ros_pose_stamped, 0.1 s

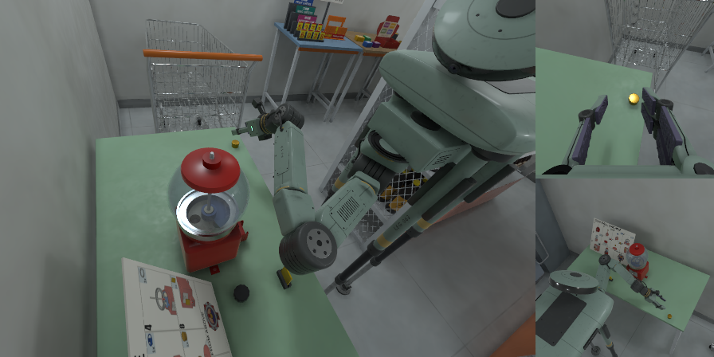R 496 -361 937, 20 -72 -67, -96 -27 1, 54. Base. Camera 813 292 1462, -42 -56 -72, -89 40 21
pose: {position: {x: 0.4960, y: -0.3606, z: 0.9371}, orientation: {x: 0.729, y: -0.549, z: 0.325, w: 0.248}}
gripper: {position: 0.0543}
base: {forward: 0.0000, left: 0.0000, turn_left: 0.000}

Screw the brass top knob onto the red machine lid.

pose: {position: {x: 0.4866, y: -0.3868, z: 0.8980}, orientation: {x: 0.709, y: -0.572, z: 0.322, w: 0.258}}
base: {forward: 0.0000, left: -0.0002, turn_left: 0.000}
